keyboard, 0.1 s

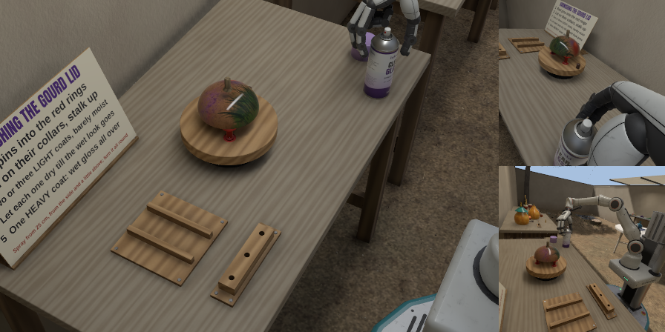R 319 988 1270, 0 95 -32, -100 0 0, 77, tips 21 17 177, 34 116 178, 9 115 178, -14 57 94, -30 56 84. Base. Camera 1920, 0 74 67, 100 0 0

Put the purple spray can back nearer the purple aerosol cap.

-
